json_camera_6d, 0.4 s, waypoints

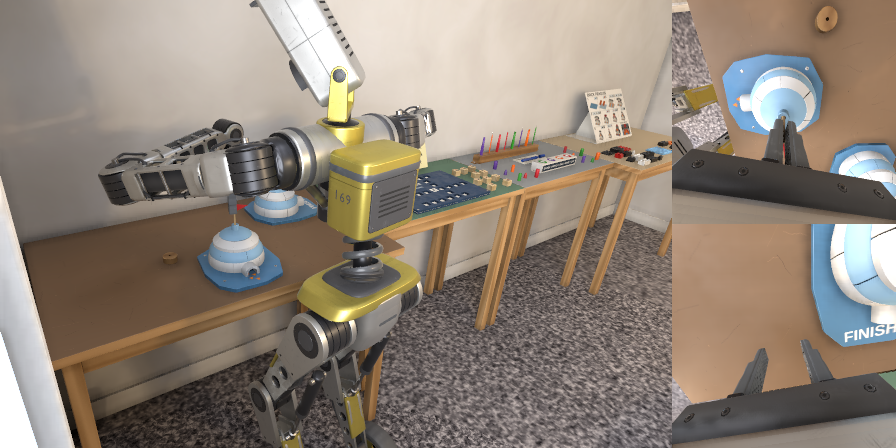R -32 -63 1567, -5 90 44, -58 -38 72, 46. L -278 -42 1269, -4 89 45, -30 -44 85, 5. Base. Camera 701, 5 -90 -44
{"right": {"position": [-0.032, -0.063, 1.567], "rotation": [-0.813, 0.215, -0.541, -0.580, -0.382, 0.719], "gripper": 0.046}, "left": {"position": [-0.278, -0.042, 1.269], "rotation": [-0.952, 0.102, -0.290, -0.305, -0.436, 0.847], "gripper": 0.005}, "base": [0.000, 0.000, 0.000]}

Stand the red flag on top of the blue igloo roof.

{"right": {"position": [-0.032, -0.063, 1.567], "rotation": [-0.805, 0.220, -0.551, -0.591, -0.378, 0.712], "gripper": 0.046}, "left": {"position": [-0.279, -0.033, 1.273], "rotation": [-0.952, 0.102, -0.290, -0.305, -0.437, 0.846], "gripper": 0.000}, "base": [0.000, 0.000, 0.000]}
